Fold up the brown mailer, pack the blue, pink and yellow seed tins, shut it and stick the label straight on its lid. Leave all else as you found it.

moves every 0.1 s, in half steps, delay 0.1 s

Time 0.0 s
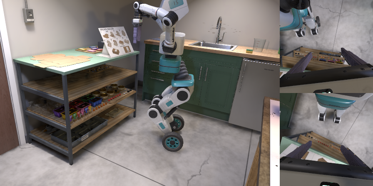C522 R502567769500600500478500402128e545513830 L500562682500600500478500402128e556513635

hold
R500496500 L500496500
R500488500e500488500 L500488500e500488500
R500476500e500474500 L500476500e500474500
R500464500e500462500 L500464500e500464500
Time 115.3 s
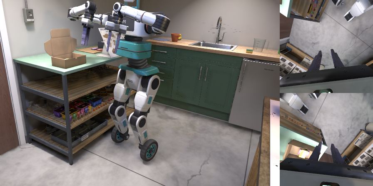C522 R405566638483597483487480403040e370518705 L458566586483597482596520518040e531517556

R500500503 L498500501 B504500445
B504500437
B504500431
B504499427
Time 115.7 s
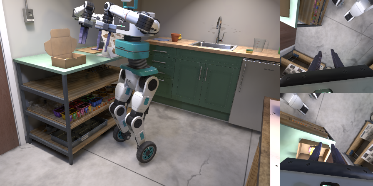C522 R397566654480597486470480407040e374518725 L441566594480597485598520501040e509517552

B504499424
B504500421
B504500420
L500500500 B504500420
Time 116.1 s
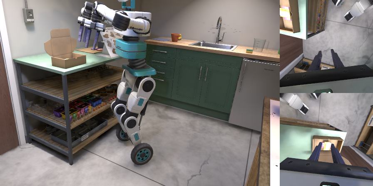C522 R392566678477597491449480416040e386518751 L420566609478597490596520478040e477517552

B504499422
B504499425
B504500430
B503500436
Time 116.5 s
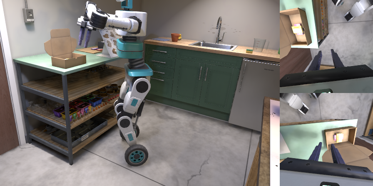C522 R392566702476597496431480430040e404518775 L403566628476597496588520456040e445517560

B503500442
B502500449
B502500458
L502500499 B502500468
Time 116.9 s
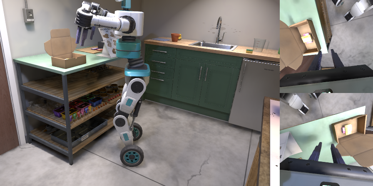C522 R396566719475597500420480443040e421518790 L395566644476597500579520442040e423517571

B501500478
R499500498 L500500497 B501500487
hold
hold
